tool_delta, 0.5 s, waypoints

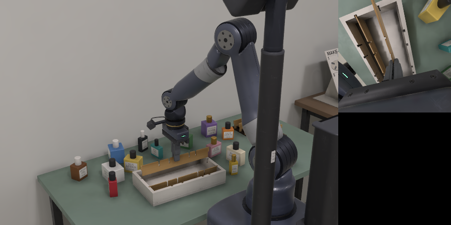R 9 800 1463, 1 100 0, -48 0 88, 2. Base. Camera 899, -1 39 92, 100 2 0

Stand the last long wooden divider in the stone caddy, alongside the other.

R501501511500502500498 B500500500
